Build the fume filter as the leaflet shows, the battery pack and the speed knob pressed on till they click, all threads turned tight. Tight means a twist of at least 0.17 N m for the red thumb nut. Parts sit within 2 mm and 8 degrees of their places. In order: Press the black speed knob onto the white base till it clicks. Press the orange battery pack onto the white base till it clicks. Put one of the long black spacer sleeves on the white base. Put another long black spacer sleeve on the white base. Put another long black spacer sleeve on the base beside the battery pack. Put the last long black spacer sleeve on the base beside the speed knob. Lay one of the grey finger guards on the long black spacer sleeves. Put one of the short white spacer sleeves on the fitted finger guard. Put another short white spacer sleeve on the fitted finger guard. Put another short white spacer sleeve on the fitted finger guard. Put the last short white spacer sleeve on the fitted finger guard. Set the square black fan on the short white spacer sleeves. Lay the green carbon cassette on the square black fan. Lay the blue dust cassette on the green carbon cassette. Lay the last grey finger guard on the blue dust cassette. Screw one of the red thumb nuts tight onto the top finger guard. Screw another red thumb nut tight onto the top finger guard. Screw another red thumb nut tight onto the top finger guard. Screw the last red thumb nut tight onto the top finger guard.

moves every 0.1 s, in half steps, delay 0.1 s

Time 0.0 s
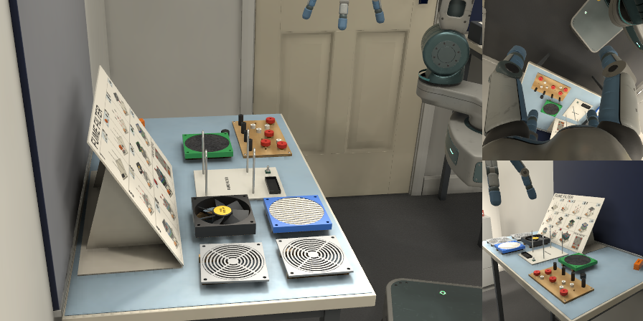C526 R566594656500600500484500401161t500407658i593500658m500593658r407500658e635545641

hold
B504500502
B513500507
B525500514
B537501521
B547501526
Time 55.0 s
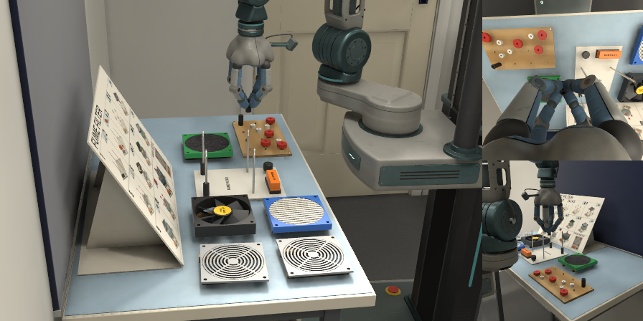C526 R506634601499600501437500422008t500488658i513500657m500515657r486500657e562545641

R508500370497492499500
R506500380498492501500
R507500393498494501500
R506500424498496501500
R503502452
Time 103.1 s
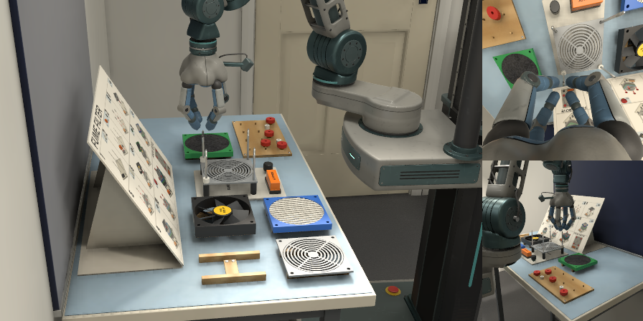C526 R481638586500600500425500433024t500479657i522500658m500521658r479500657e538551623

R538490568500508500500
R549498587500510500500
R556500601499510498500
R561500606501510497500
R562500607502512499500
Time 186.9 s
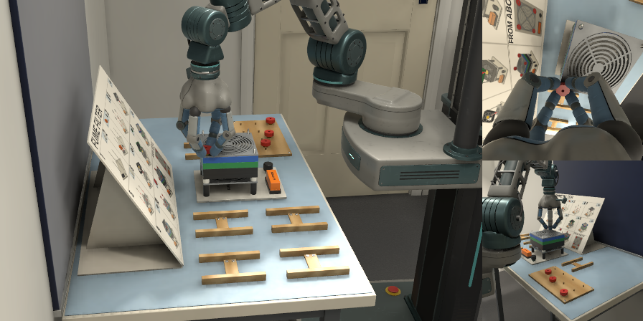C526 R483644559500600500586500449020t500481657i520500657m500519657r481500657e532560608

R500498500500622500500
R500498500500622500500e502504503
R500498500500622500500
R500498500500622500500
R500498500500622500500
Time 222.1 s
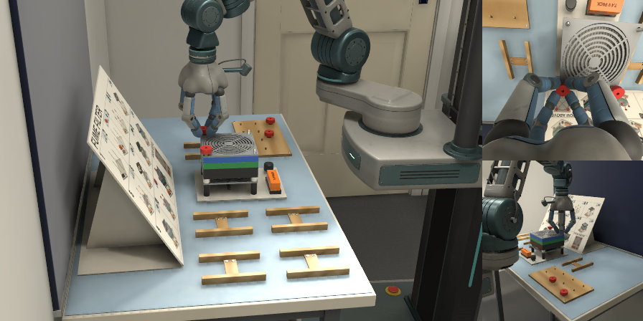C526 R480644585500600500434500425019t500482657i519500657m500519657r481500657e536554623

R500498500498622501500
R497498499498622501500
R497498499500622500500e500502500
R498498501500622500500
R498498501500622500500
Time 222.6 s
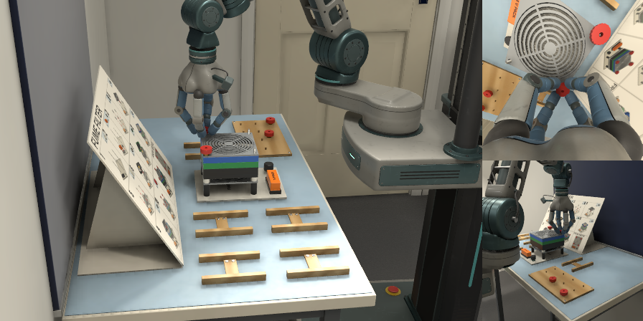C526 R480644585500600500404500527019t500482657i519500657m500519657r481500657e536553622

R498498501500622500500
R498498501500622500500
R498498501500622500500
R498498501500622500500e502500503
R500498500501622502500
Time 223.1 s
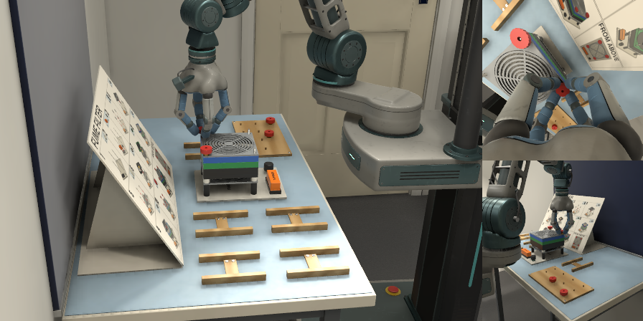C526 R480644585501600500482500598019t500482657i519500657m500519657r481500657e536552622

R500498500501622502500
R500498500500616500500t500508497i489500495m500488495r511500495
R501498502500582500500t500503499i496500498m500496498r504500498
R501498502500544500500t500499500i501500500m500501500r499500500
Rt500497500i503500500m500503500r497500500
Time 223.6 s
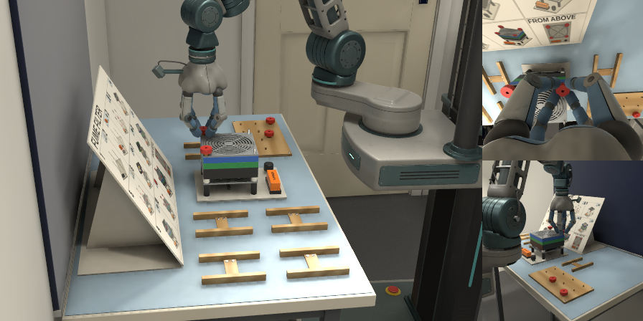C526 R480644585500600500568500573020t500481658i519500657m500520658r480500657e536552621

R500498500500492500500t500495500i505500500m500505500r495500500
R500498500500446500500t500494499i506500499m500505499r494500499
R500500500500402500500i504500500m500503500r497500500
R500500500500382500500t500498500e501506506
R500500500500380500500
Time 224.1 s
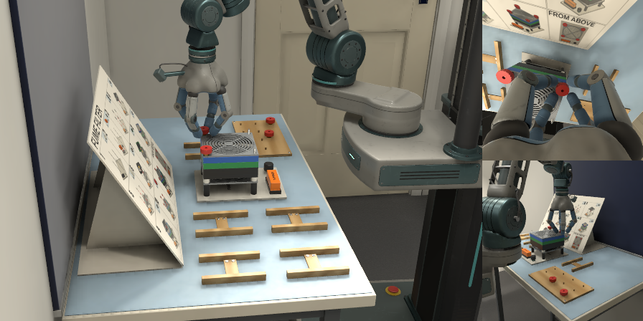C526 R480644585500600500530500595032t500474657i525500657m500525657r474500657e536552622

R501500502500378500500
R500500500500378500500
R500500500500378500500
R500500500500378500500
R499500498500378500500
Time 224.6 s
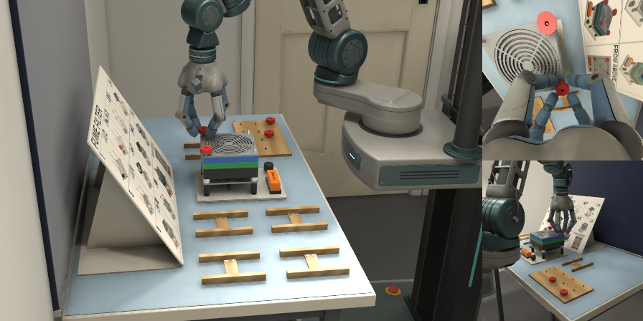C526 R480644585500600500427500568032t500475658i526500657m500525658r475500657e536553622

R499500498500378500500
R500500500500378500500e500508504
R501500502500378500500
R501500502500380500500
R500500500500378500500
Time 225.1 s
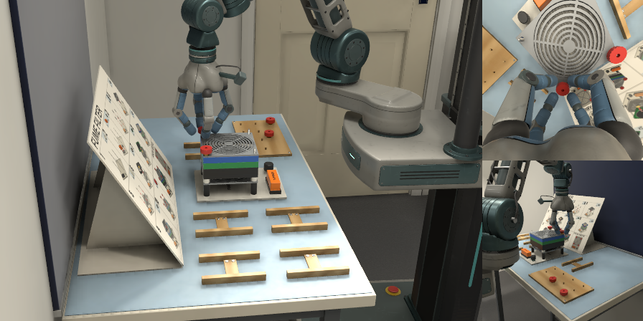C526 R480644585500600500407500464032t500475658i526500657m500525658r475500657e537554623

R500500500502378499500
R500500500502378499500
R499500498500378500500
R500500500500378500500
R501500502501380502500
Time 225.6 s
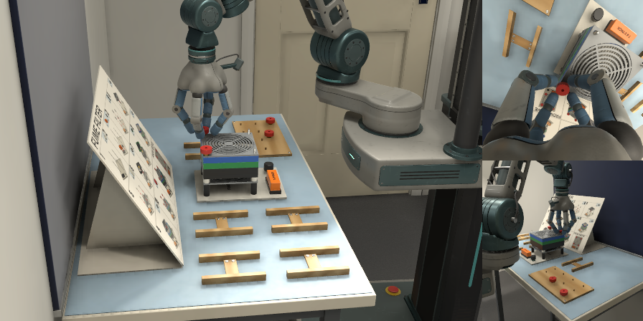C526 R480644585500600500492500400032t500475658i526500657m500525658r475500657e536554623

R502500499500380500500e502508503
R502500499500378500500
R498500501500378500500
R500500500500378500500
R500500500500378500500
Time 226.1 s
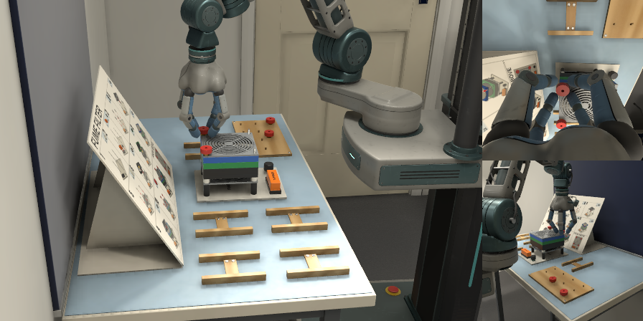C526 R480644585500600500586500450032t500475658i526500657m500525658r475500657e536555623

R501498502500378500500
R500498500500386500500t500506500i496500500m500494500r505500500
R499500498500422500500
R500500500498462501500t500506500i495500500m500494500r505500500
R500500500498486501500t500506500i495500500m500494500r505500500
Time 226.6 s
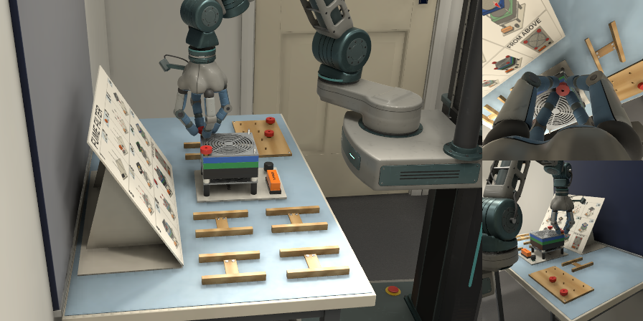C526 R480644585500600500593500538023t500479658i523500657m500521658r478500657e536555623

Rt500501499i495500500m500499499r505500500
Rt500501499i495500500r501500500
Rt500505497i495500497m500492496r505500497
R500500500500508500500t500510496i490500494m500486494r511500494
R500500500500550500500t500511495i488500493m500484493r513500493
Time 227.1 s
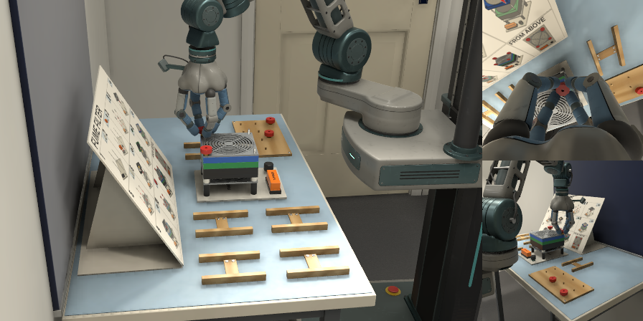C526 R480644585500600500592500540020t500481658i520500658m500520658r480500658e537555623

R500500500500596500500t500508496i491500495m500488495r510500495e501504502
R500500500500618500500t500508497i491500496m500488495
R500498500500622500500t500509496i489500495m500486494r511500495
R500500500500622500500t500510496i488500494m500485493r513500494
R500500500500622500500i487500494
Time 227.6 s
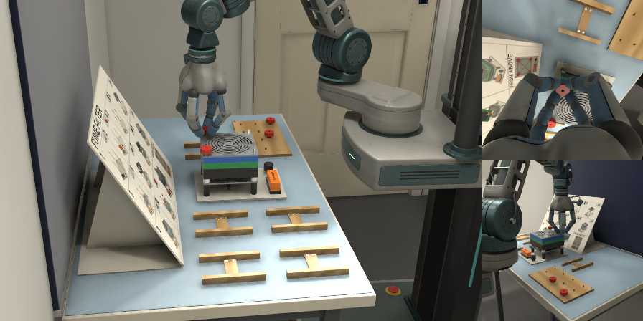C526 R480644585500600500593500462018t500482658i519500657m500519658r481500657e537555623

R500498500500622500500
R500498500500622500500
R500500500500622500500e501504502
R500500500499622498500
R500498500499620498500
